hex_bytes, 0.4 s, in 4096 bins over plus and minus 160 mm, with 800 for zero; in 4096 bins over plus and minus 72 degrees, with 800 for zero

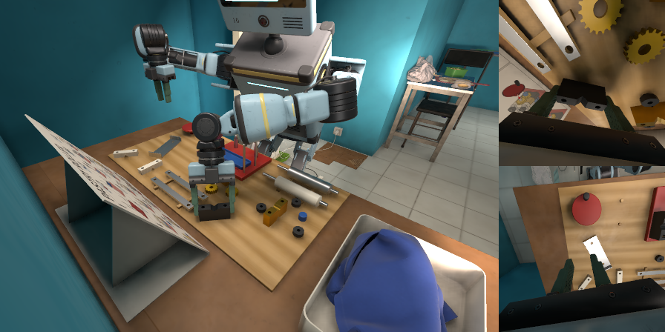R -318 288 890, 0 100 0, 84 0 -54, 32. L -82 430 444, 5 91 -40, 99 1 13, 79. Base. Camera 470, 1 55 83, 100 -2 0

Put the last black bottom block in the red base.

800800800800800800B667CD83868683D80088C55B800800800
